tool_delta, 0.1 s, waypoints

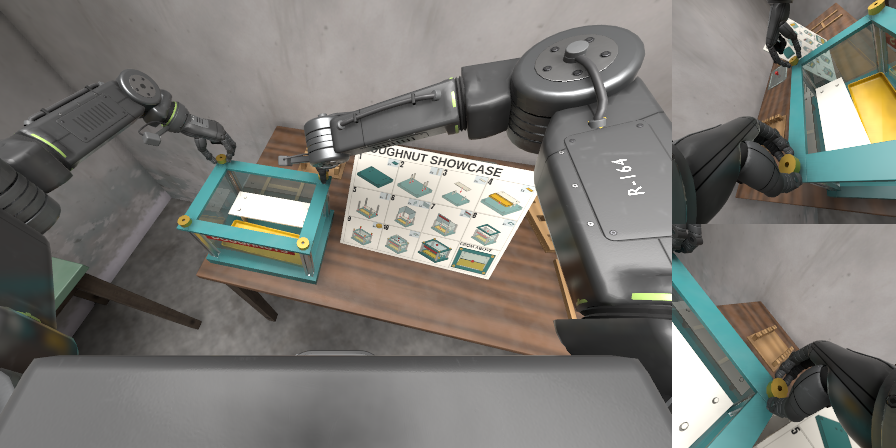R -29 458 423, 0 100 -1, -2 1 100, 22, tips 13 21 105, 20 56 105, 5 55 105, -8 35 47, -18 35 42. L -292 460 480, -1 100 -1, -95 -2 -30, 21, tips 14 -21 105, 20 -54 106, 5 -55 105, -8 -36 47, -18 -35 43. Base. Head 0 58. Camera 669, 0 85 52, 100 0 0

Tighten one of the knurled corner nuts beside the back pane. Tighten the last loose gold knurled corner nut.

R499499500500500420509t500495500i500506500m500507500r500499503l500499503 L502501500500501413511t500506500i500491500m500493500r500501501l500501502 B500500501 E499498
